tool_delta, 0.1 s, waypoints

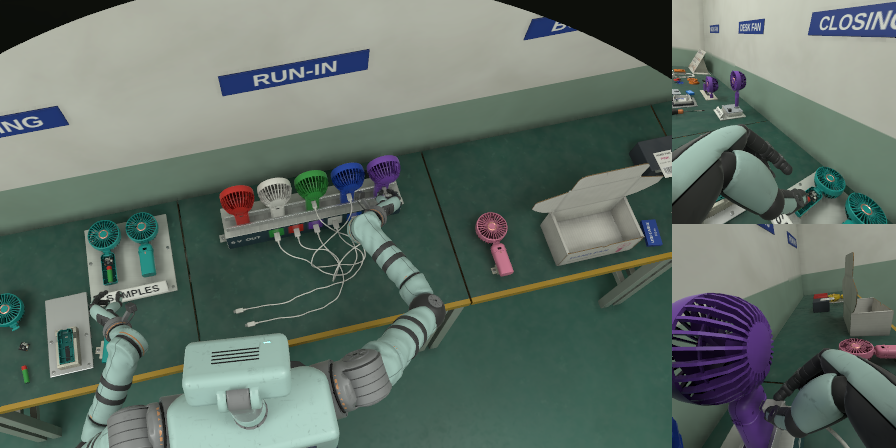R 179 1725 869, -14 60 79, 99 4 14, 1, tips 13 30 104, 13 49 105, 5 37 53. L -531 1616 520, 7 58 81, 100 -1 -8, 11, tips 13 -23 104, 13 -56 106, 5 -36 62. Base. Camera 1894, 2 91 41, 100 -2 0

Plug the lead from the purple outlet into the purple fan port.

R502498506499525509501t504522490i505477489m500500502 L500500501500500500501t500500500i500500499m500500500 B500501500
